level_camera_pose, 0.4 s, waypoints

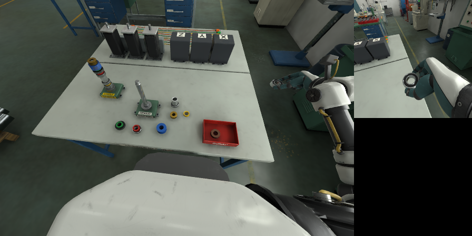R 481 409 421, -48 77 43, 66 0 75, 30, tips 15 16 124, 14 76 125, 6 45 62, -10 43 56, -22 42 51. Base. Camera 630, 0 87 49, 100 1 0
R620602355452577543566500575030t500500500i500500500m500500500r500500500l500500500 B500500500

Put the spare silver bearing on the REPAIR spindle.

R620589355452577543566500575015t502525495i504475494m500499500
